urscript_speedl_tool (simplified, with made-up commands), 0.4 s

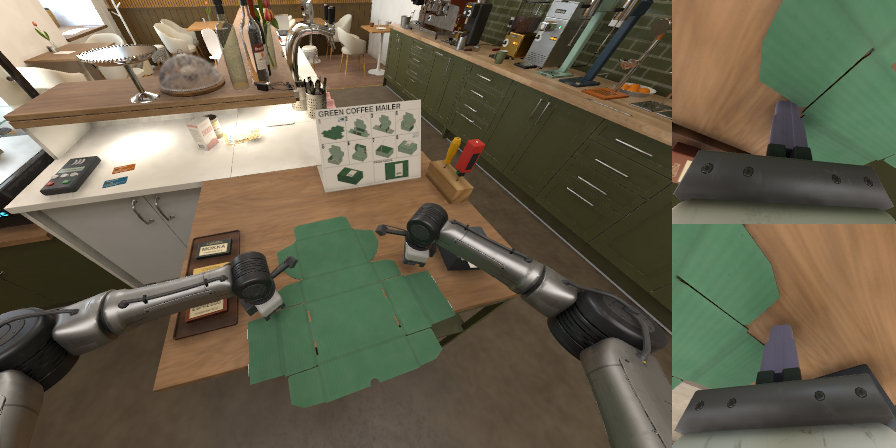R 217 568 359, 1 100 4, 23 -4 97, 0. L -173 585 225, 0 100 1, 69 0 -73, 0. Base. Head -4 49. Camera 1497, 0 75 66, 100 0 0

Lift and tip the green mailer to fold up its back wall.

right: speedl(in_tool([0.005, -0.009, 0.040, 0.07, 0.00, 0.00]), a=5)
right: rq_move(254)
left: speedl(in_tool([0.000, 0.000, 0.000, 0.00, 0.00, 0.00]), a=5)
left: rq_move(254)
set_base([0.000, 0.000, 0.000])
set_head([0.00, 0.00])
